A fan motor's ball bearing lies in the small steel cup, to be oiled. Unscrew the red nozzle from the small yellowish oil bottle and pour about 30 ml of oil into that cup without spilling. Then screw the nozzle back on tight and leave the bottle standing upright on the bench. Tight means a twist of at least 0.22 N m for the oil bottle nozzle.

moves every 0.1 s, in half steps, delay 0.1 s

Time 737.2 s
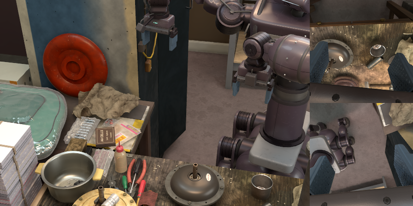C534 R502680610499600499410499544094e513612694 L575699555499600500590501456094e644651501

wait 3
R497500497500502500500
R495498497501504502500
R493498496501506502500e502492492
R491496494501506502500e502490490
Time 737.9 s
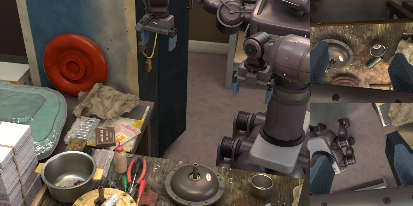C534 R502679610498600500411498546094e512612693 L575699555499600500590501456094e644651501

R489496493501506502500e500490490
R488496491501508502500e499490487
R488496491501510504500e499488485
R486496489501512504500e500488484
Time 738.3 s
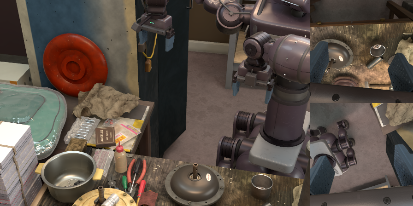C534 R499678608496600501414496551094e513610691 L575699555499600500590501456094e644651501

R485494486501512504500e498488481
R483496486501512504500e497486479
R481494483501514506500e497486477
R482494481501516506500e496486474
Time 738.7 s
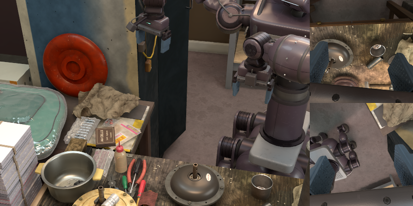C534 R496677605493600502419493559094e512607687 L575699555499600500590501456094e644651501

R480496479501516506500e495488470
R479498476501516506500e495488470
R481498477501516506500e495488468
R482498473501516506500e494488466
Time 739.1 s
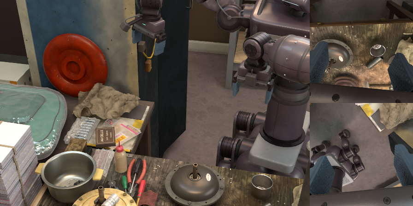C534 R492677601489599504427489568094e511605681 L575699555499600500590501456094e644651501

R480498471501516506500e492490463
R481500469499518506500e491492461
R481502467499518506500e491492461
R483504467499518506500e489494458
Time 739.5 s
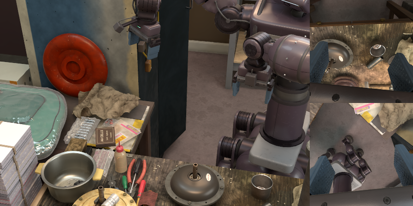C534 R488676594485599506437486577094e510602673 L575699555499600500590501456094e644651501

R484508465499518504500e487498458
R482510463497518503500
R485512461497518503500
R487512460497520503500e487504458
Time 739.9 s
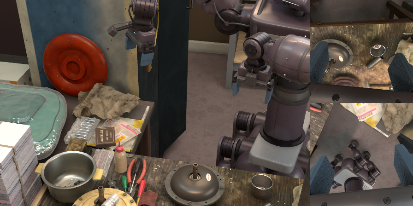C534 R484678586483598507449485584094e507602664 L575699555499600500590501456094e644651501

R487514460497520503500e485508459
R487518460495520503500e483512459
R487520460495518503500e483512461
R489522460496518501500e483514461
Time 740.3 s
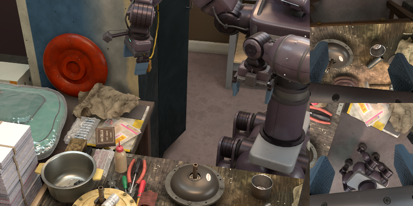C534 R481681578482598507462486592094e504603654 L575699555499600500590501456094e644651501

R491526461496520499500e483518461
R490530463494522499500e482522463
R490528463494520499500e483522467
R492526465494520499500e481526469
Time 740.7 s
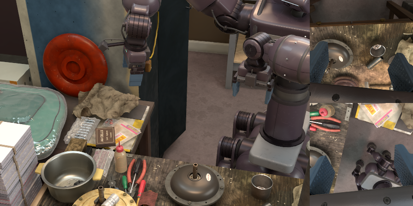C534 R479687569484598507476489597094e500607646 L575699555499600500590501456094e644652501

R493530468494520499500e483524469
R493534468495522497500e483526469
R493534470495522497500e482530471
R492534473495520497500e483530475
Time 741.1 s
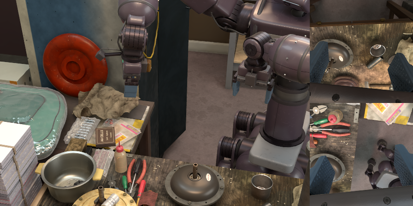C534 R478694562487599506492493599094e497612639 L576699555499600500590501456094e644651501

R491534475495520497500e485528476
R493532476495520497500e484530482
R494530480495520497500e486528480
R494534482497520495500e485530484
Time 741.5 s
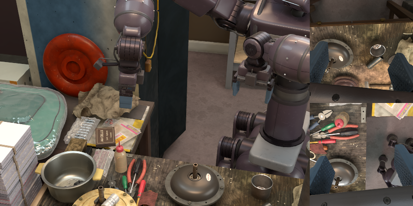C534 R477701557490599504507497600094e493618634 L576699556499600500590501456094e644651501

R492532482497520495500e485528484
R491530486497520495500e488532489
R493526488495518497500e488528491
R494528490497518497500e492522492
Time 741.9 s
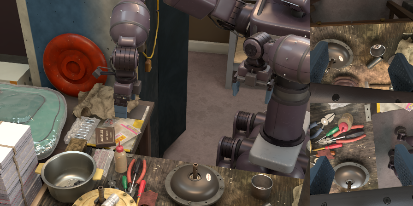C534 R475707553494600503521499598094e491625630 L576699555499600500590501456094e644651501

R494528490497516495500e492522490
R494526490497516495500e491524496
R493522494499514498500e491524496
R493518496499514498500e493520496
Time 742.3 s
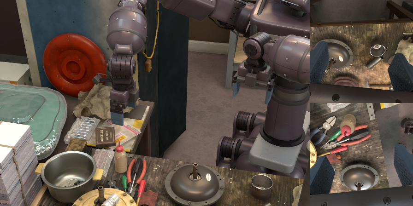C534 R473713551497600501533500594094e489630628 L575699555499600500590501456094e644651501

R495518497499512498500e494516499
R495518497499510498500e494516499
R495514497499508498500
R496510499499506498500
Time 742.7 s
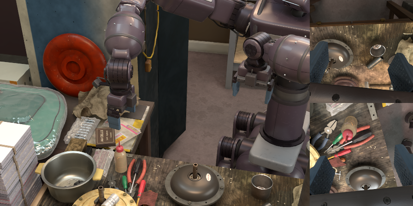C534 R472717550499600501541500591094e487634628 L575699555499600500590501456094e644651501

R499508498500506500500
R498506500500504500500
hold
hold
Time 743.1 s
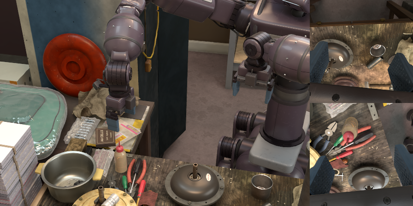C534 R472719550500600500544500590094e487635627 L576699555499600500590501456094e644651501

hold
R500502500 L500502500
R500518498e498504489 L499514498502500499500e492540490
R500540498502502499500e497512479 L499534498e481588477
R499556498e491522477 L497552495502500499500e471616468
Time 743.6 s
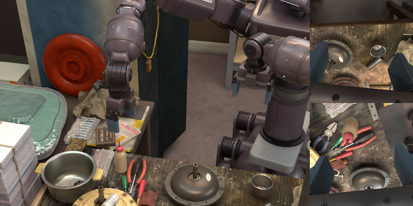C534 R472721550500600500544500590094e487635626 L575701556500600501590501456094e643654500

R497548497502500499500e486524489 L497546495e466610469
R500524502498500500500e487518503 L501526504e466586478
R503498503496500501500e496500509 L503506507495500503500e474550490
R502488500e503490505 L503496505e488520499
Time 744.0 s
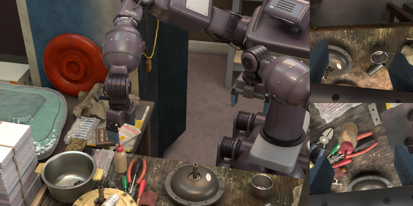C534 R471730550501600501545499589094e484640623 L575709555500600501590501456094e637677494

R502492500500500502500
hold
hold
R499504498500500500496
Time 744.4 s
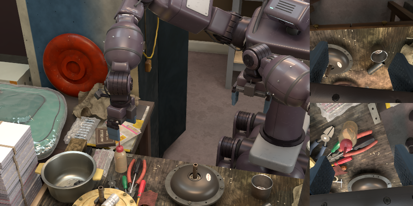C534 R472728550500600500545500589094e485638624 L576709556499600500590501457094e635679494

R499502496
R497504493
R493512486500500500496
R491518479
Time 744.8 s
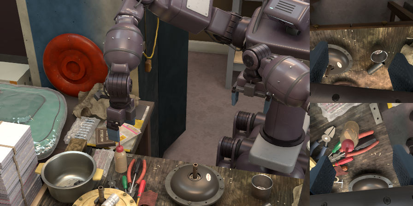C534 R471729549500600500545500589086e485638623 L576709556499600500590501457094e635679494

R490526475500500500496
R490532473e501524463
R492540480500500500496e496530472
R495544488e495530478
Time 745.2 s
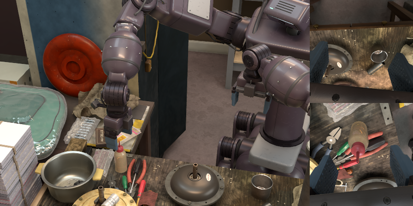C534 R469735544500600500545500589078e486641616 L576709556499600500590501457094e635679494

R497540495500500500496
R499532498
R500520500500500500496
R500512500
